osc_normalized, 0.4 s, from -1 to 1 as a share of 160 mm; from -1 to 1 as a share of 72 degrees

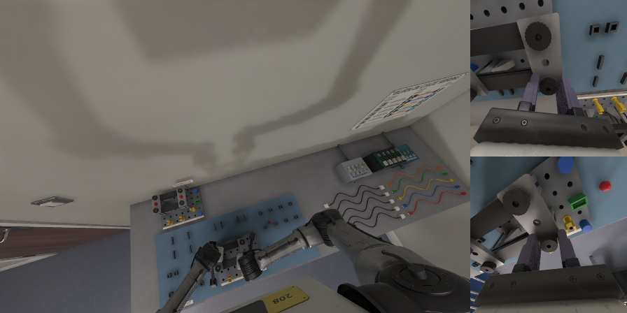R 92 -36 141, 0 0 -100, -33 -94 0, 31. L 165 103 142, -1 0 -100, 34 94 -1, 31. Base. Camera 218 -18 1011, 41 -13 -90, -30 -95 0

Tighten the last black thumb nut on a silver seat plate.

[0.001, -0.002, -0.002, 0.001, 0.001, 0.067, 0.99, 0.000, 0.005, 0.000, -0.005, -0.003, 0.073, 1.00, 0.000, 0.000, 0.000]
